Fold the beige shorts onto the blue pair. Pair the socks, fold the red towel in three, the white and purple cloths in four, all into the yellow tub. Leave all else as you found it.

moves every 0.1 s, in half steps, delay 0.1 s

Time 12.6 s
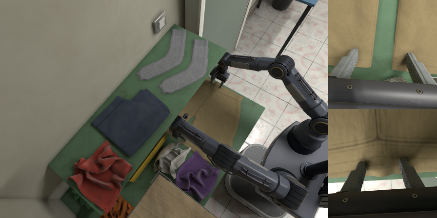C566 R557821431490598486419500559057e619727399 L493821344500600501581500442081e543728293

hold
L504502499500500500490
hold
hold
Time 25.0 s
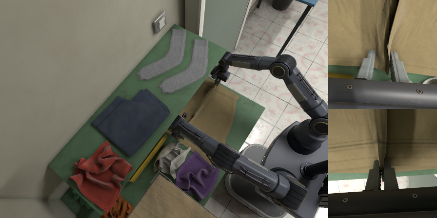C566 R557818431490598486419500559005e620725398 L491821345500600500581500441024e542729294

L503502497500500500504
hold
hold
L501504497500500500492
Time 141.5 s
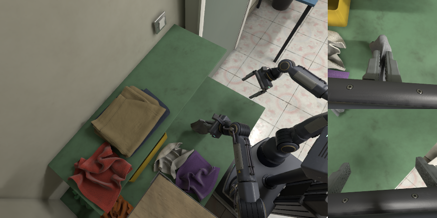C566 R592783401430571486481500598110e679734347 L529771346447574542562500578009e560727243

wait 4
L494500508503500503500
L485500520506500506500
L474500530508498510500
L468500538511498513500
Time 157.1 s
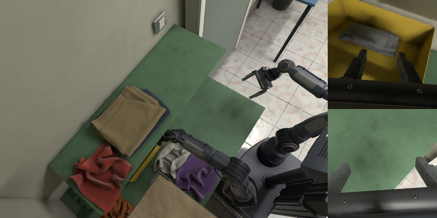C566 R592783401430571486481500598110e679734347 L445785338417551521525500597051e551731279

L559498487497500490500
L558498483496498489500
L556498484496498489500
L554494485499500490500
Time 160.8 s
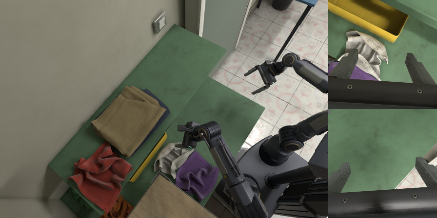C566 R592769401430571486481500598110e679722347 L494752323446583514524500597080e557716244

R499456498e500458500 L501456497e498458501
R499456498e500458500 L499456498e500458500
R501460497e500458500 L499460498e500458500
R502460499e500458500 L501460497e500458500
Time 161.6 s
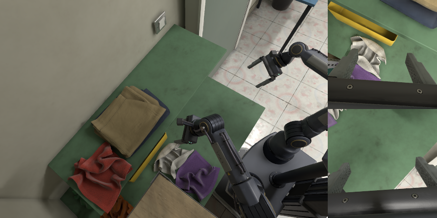C566 R592750401430571486481500598110e679704347 L493733323446583514524500597080e557698244

R501460497e500460500 L501460497e498460501
R501458497e500460500 L499458498e498460501
R501456497e500460500 L501456497e501458502
R501458497e500458500 L501458497e501458502
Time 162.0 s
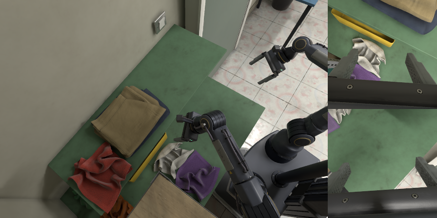C566 R592741401430571486481500598110e679695347 L493724323446583514524500597080e557689244

R501458497e500458500 L502458499e500458500
R499458498e500458500 L499458498e498458501
R499456498e500458500 L501458497e500458500
R501458497e500458500 L501458497e500458500
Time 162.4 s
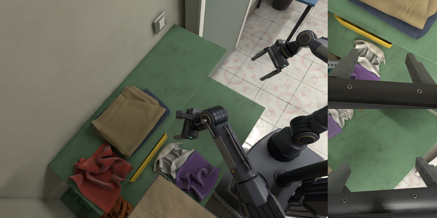C566 R592732401430571486481500598110e680686347 L493715323446583514524500597080e557680244

R501456497e500458500 L501456497e500458500
R502458499e500460500 L501458497e500460500
R501458497e500460500 L501458497e500460500
R501462497e500460500 L501462497e500460500
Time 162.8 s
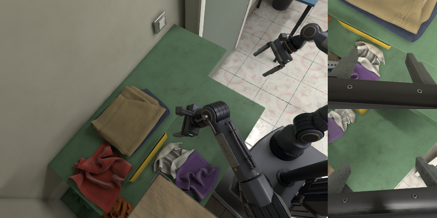C566 R592723401430571486481500598110e679677347 L494706323446583514524500597080e557671244

R501460497e500460500 L501462497e500460500
R499458498e500460500 L501458497e498460501
R499458498e500458500 L499458498e498458501
R501458497e500458500 L499458498e501458502
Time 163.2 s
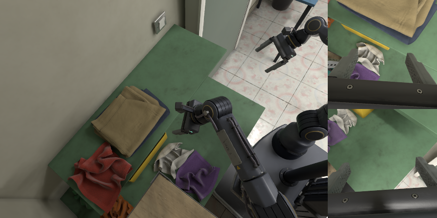C566 R592715401430571486481500598110e679668347 L494697323446583514524500597080e557662244

R501460497e500460500 L501460497e501458502
R501464497e500458500 L503464497e499460498
R501472497e498462501 L501474497e499464498
R501482497e498476501 L501482497e500476500
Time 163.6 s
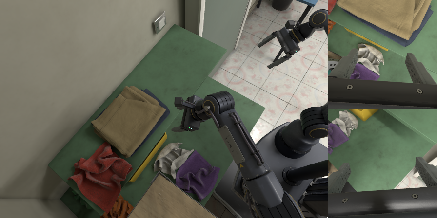C566 R592707401430571486481500598110e679659347 L494690323446583514524500597080e557653244

R502490499e500490500 Le500490500
hold
hold
L497496497500500500497
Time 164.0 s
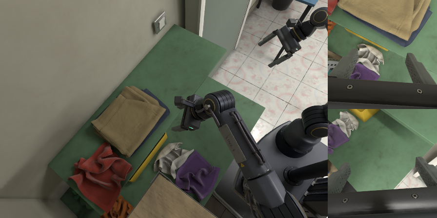C566 R592705402430571486481500598110e679656347 L494688323446583514524500597080e557650244

L483498493500498500500
L463502491500496500500
L441504488499494498500
L427508484499494498500
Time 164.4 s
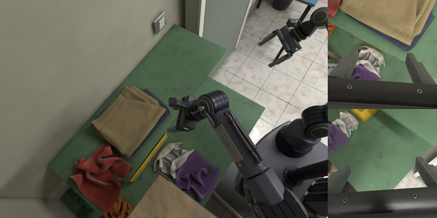C566 R592705401430571486481500598110e679656347 L488689322446583512522500597077e557650246

L420510482499494498493
L423510483500496500489
L425512482500496500500
L427512482500496500497
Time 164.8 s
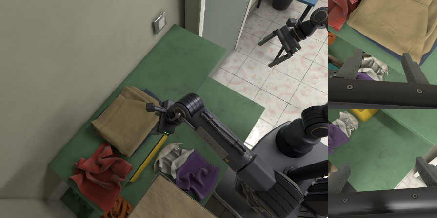C566 R592705402430571486481500598110e679656347 L471691318447584510518500598066e556649255

L427512484500496500500
L429514483502498499497
L432516484501498497500
R501498496 L434516484500498500497
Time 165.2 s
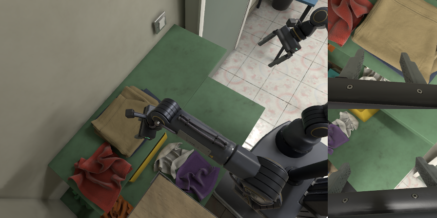C566 R592705402430571486481500598110e679656347 L455695315447585509516500599060e551651265

L432518484500500500500
L434518486500502500497
L432522484500502500500
L432522486500504500500
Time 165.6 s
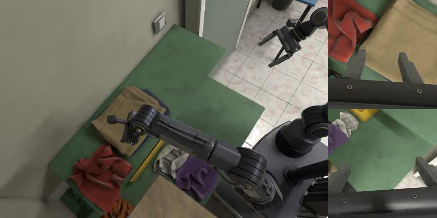C566 R592705401430571486481500598110e680656347 L440699312448585508516500599054e542655272

L431524482500504500500
L432526484500504500495
L434528486500506500500
L437530487500506500500
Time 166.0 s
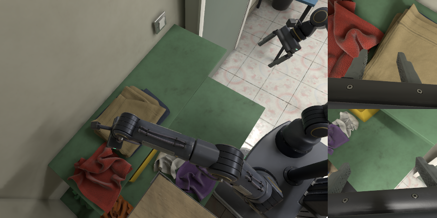C566 R592705401430571486481500598110e680656347 L425705310449586509519500598049e530662277

L441530488500506500500
L446530488501506502497
L454530488501504502500
L461530492502504499500
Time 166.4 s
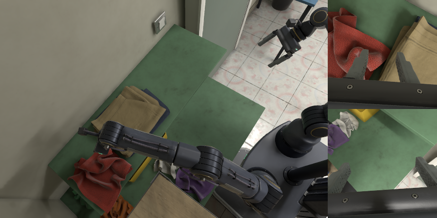C566 R592705401430571486481500598110e680656347 L412712307450586512523500597046e517673279

L468530493
L475530494500502500500
L482530495501504502500
L484528497
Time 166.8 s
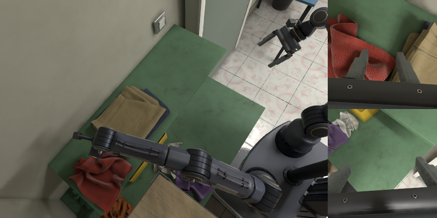C566 R592705401431571486481500598110e680656347 L405719306451586513526500597046e509682279

L486528496
L491530497
L495524497500502500500
L499516498
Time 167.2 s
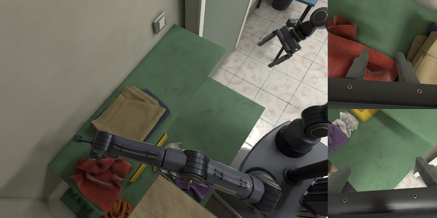C566 R592705401431571486481500598110e680656347 L402726306450586514527500596046e507685278

L501508497
hold
hold
hold
hold
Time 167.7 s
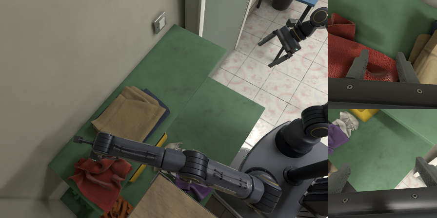C566 R592705401431571486481500598110e680656347 L402727305450586514527500596046e507685278

L504496501
hold
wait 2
L504504499500502500500
L504510499500504500500
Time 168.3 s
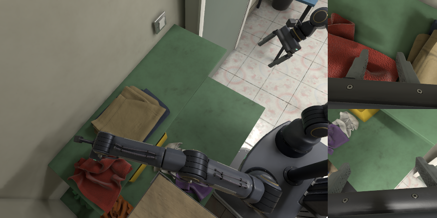C566 R592705401431571486481500598110e680656347 L402727306450586514527500596046e507685278

L502516499500506500500
L502518499500506500500
L503518501500504500500
L503514501
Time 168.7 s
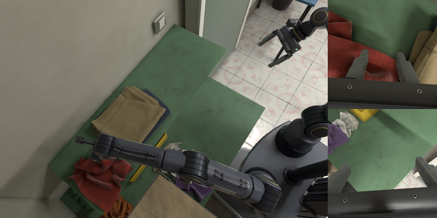C566 R592705401431571486481500598110e680656347 L402731306451586516531500595046e507685278

L504514499
L504512499
L504508499
L504508499
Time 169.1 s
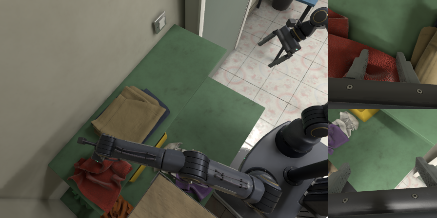C566 R592705401431571486481500598110e680656347 L402734306451586516532500595046e507684278

L503504497500502500500
L503504497
hold
L502504499
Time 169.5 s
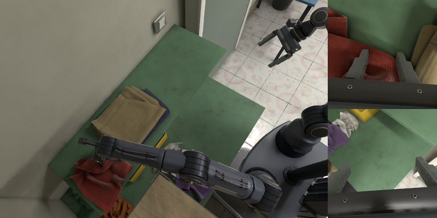C566 R592705401430571486481500598110e680656347 L403735306451585517533500595046e508684277

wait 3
L501500497
hold
hold
L504500499500500500490
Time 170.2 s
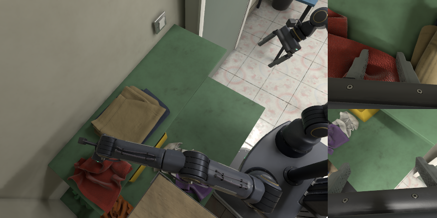C566 R592705401430571486481500598110e680656347 L403735306451586517533500595046e507684277

L504500499500500500490
L501500497500500500490
hold
L502502499500500500503
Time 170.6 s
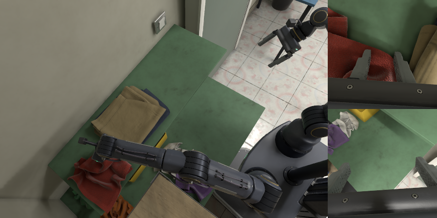C566 R592705401430571486481500598110e680656347 L403735306451586517533500595036e508684277

hold
hold
L501500497500500500490
L501500497500500500490
L502500499500500500490
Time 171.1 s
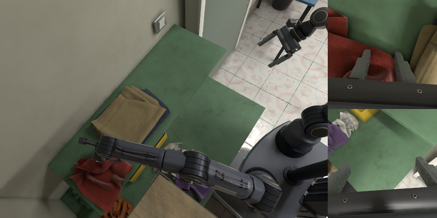C566 R592705401430571486481500598110e680656347 L403735306451586517533500595039e508684277

hold
L502502499500500500496
hold
L501500497
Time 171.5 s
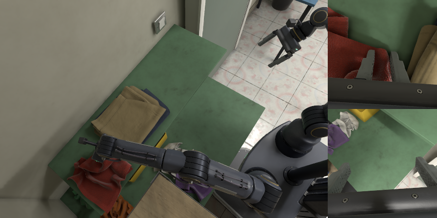C566 R592705401430571486481500598110e680656347 L403735306451585517533500595025e508684278

L501500497500500500492
hold
hold
hold
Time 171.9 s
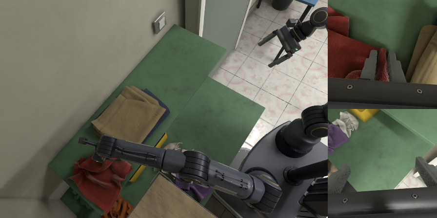C566 R592705401430571486481500598110e680656347 L403735306451585517533500595018e508684278

L502500499500500500494
hold
L501502497500500500496
hold
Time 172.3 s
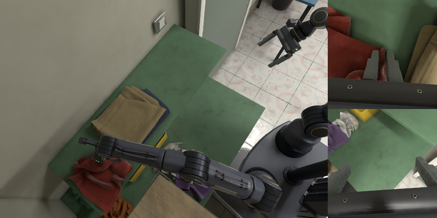C566 R592705401430571486481500598110e680656347 L403735306451585517533500595007e508684278

hold
L502500499499500498495
hold
hold
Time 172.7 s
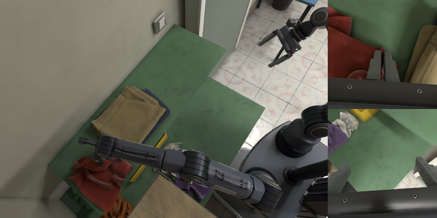C566 R592705401430571486481500598110e680656347 L403735306451586516533500595004e508684278

hold
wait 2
L503486495501496504500
L502468493502492508500
L503444491504488511500
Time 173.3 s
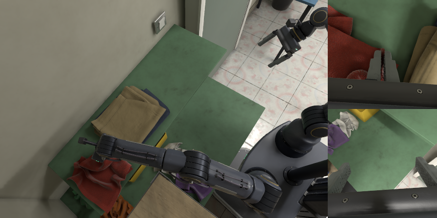C566 R592705401431571486481500598110e680656347 L403733306450585516531500595004e508683278

L505430490504486513500
L506424487505486515500
L506426487503486516500
L508424487503486516500
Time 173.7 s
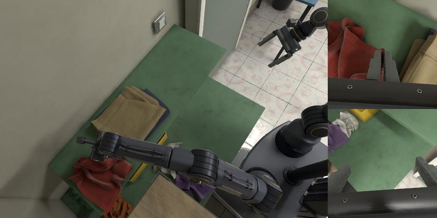C566 R592705401430571486481500598110e680656347 L403719304440579513522500598004e514676277

L511426488503486516500
L515428487501486516500
L516426484501486516500
L518428484501488516500
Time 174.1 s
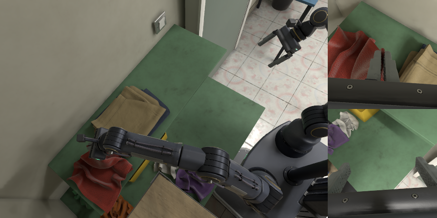C566 R592705401431571486481500598110e680656347 L406703301430571508512500599004e522668277

L519430481501488516500
L521430481501488516500e539474504
L524428482501488516500
L524432482501490515500
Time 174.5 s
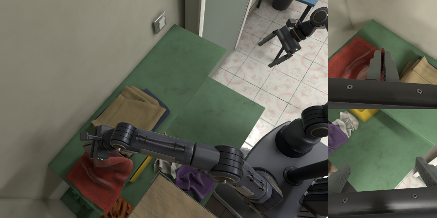C566 R592705401431571486481500598110e680656347 L410688298421561503504500600004e530662276

L525430479499490515500
L524430482499492515500
L524430484501492515500
L525428481501492516500
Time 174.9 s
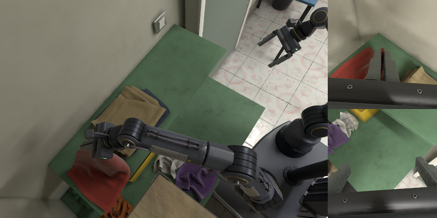C566 R592705401431571486481500598110e680656347 L414675295415553498498501600004e538657275

L526428483499494517500
L527424485499494515500
L527424487499494515500
L530424488499494517500
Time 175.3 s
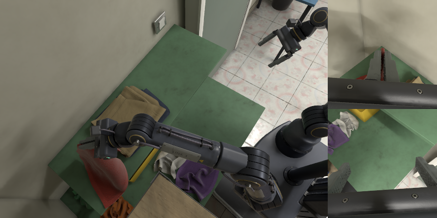C566 R592705401430571486481500598110e679656347 L420657291409542494493500600004e545654273

L530424490499496517500
L533428491499496515500
L535432491498496513500
L535438493499496511500
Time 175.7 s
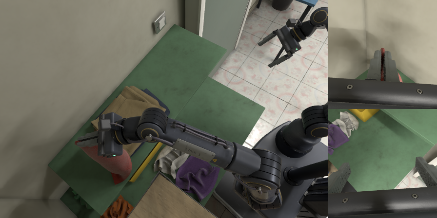C566 R592705401431571486481500598110e679656347 L427642290405531491491500600004e550651271

L536442495499498509500
L539452498
L544458498499498504500
L552460504
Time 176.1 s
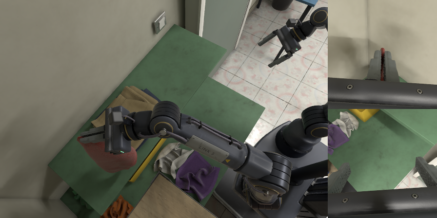C566 R592705401431571486481500598110e679656347 L435630289404526490490500599004e555650268

L559462512501500502500e532492494
L565464519501502502500e535492493
L567468524500504500500e535494491
L568472528500504500500
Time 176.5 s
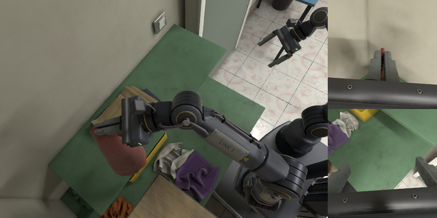C566 R592705401431571486481500598110e679656347 L447622293403524491491500600004e562648266

L569476530500504500500
L563486532
L559494533500504500500
L556502536499506498500
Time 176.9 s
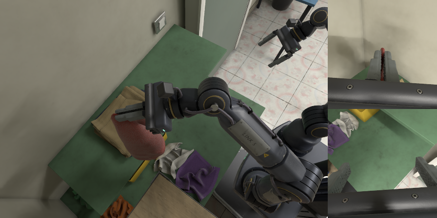C566 R592705401430571486481500598110e679656347 L461618300403524494494500600004e569647264

L554508537501506496500
L551518540501506496500
L552524542500508494500
L552530544499508492500
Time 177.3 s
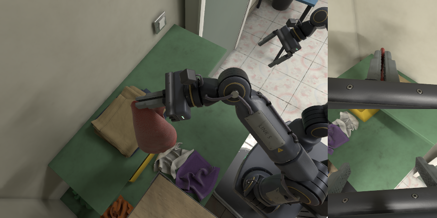C566 R592705401430571486481500598110e679656347 L473621309404527499499500600004e575647263

L550534545501510489500
L540530538501508491500
L528524527500506494500
L513514515499504496500
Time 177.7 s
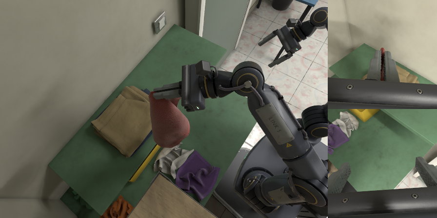C566 R592705401430571486481500598110e679656347 L482628319406533505505500600004e580647263

hold
hold
L501498496502502499500
hold
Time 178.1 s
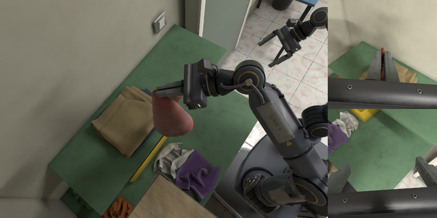C566 R592705401430571486481500598110e679656347 L483629320406534505506500600004e580647263

hold
hold
hold
hold
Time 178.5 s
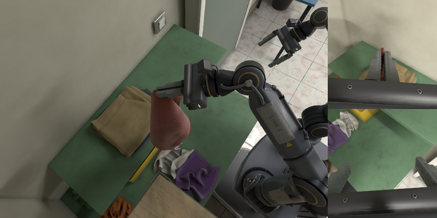C566 R592705401430571486481500598110e679656347 L483629320406534506506500600004e580647262

L499500496
hold
hold
hold
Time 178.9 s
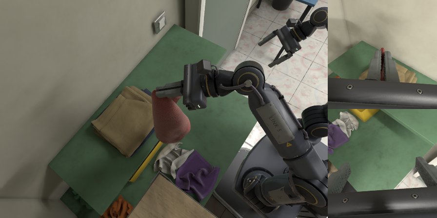C566 R592705401430571486481500598110e679656347 L483629320406534506506500600004e580647262

hold
hold
hold
hold
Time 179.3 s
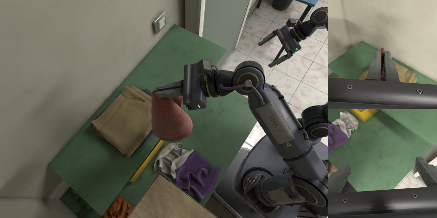C566 R592705401430571486481500598110e679656347 L483629320406534506506500600004e580647262

hold
hold
hold
hold
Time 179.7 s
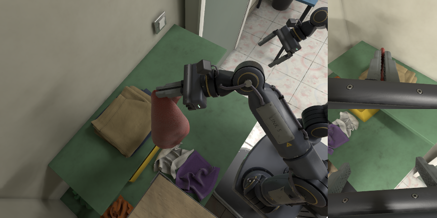C566 R592705401430571486481500598110e679656347 L483629320406534506506500600004e580647262

hold
hold
hold
hold
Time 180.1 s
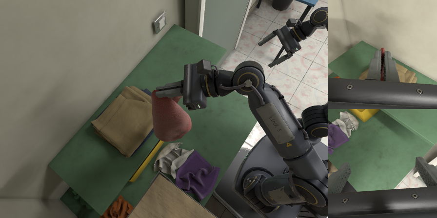C566 R592705401430571486481500598110e679656347 L483629320406534506506500600004e580647262

hold
hold
hold
hold
